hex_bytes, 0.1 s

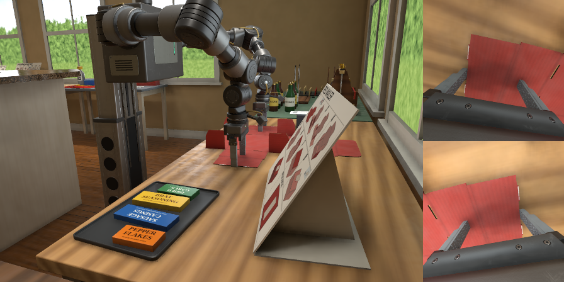R 82 331 1002, 1 100 2, -31 2 -95, 110. L 233 332 1461, 0 100 -1, -31 -2 -95, 110. Base. Camera 1146, -1 26 96, 100 3 0

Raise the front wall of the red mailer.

8017ED7C479C8068010117FE8117C385F80080C00D800800800
